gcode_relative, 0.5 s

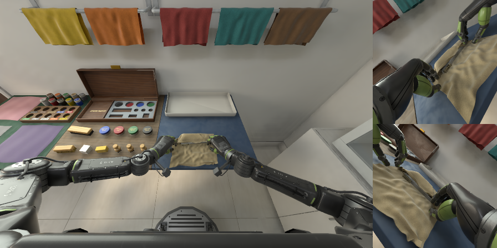R 452 -128 822, 43 20 -88, 79 38 48, 13, tips 15 33 124, 21 61 125, 4 60 125, -12 61 122, -28 63 109. L 447 70 823, 40 -23 -89, -76 45 -46, 13, tips 15 -33 124, 21 -61 125, 4 -60 125, -13 -61 121, -27 -63 109. Base. Head 0 49. Camera 100 0 1405, 66 0 -75, 0 -100 0

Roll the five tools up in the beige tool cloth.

T1 G91 G1 X-20.1 Y-6.2 Z10.6 A-0.5 B1.4 C1.4 S25.9
T1 M100 (thumb) 0.1 -6.7 -0.4
T1 M100 (index) -0.1 7.1 -0.1
T1 M100 (middle) 0.0 7.2 -0.1
T1 M100 (ring) 0.0 6.9 0.0
T1 M100 (little) -0.1 7.7 -0.2
T2 G91 G1 X-20.2 Y6.5 Z10.3 A0.5 B0.5 C0.0 S25.8
T2 M100 (thumb) -0.1 6.7 -0.1
T2 M100 (index) -0.1 -6.3 -0.1
T2 M100 (middle) 0.0 -6.9 0.0
T2 M100 (ring) 0.0 -6.9 0.0
T2 M100 (little) -0.1 -6.9 0.0
